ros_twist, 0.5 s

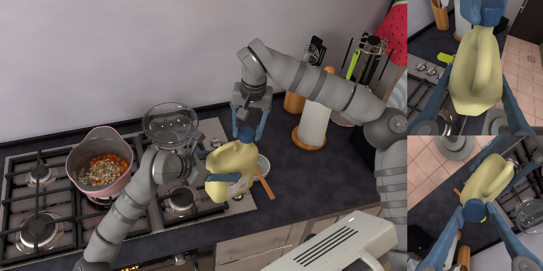R 538 6 354, 0 0 -100, 36 93 0, 43. L 509 69 253, 30 -79 -54, -93 -36 0, 86. Camera -152 257 1122, 67 -12 -73, -18 -98 0

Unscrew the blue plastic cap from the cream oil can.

right_twist: {linear: {x: 0.024, y: 0.057, z: 0.046}, angular: {x: 0.25, y: 0.08, z: -0.34}}
right_gripper: {position: 0.037}
left_twist: {linear: {x: 0.019, y: 0.116, z: -0.006}, angular: {x: 0.36, y: 0.13, z: -0.08}}
left_gripper: {position: 0.081}
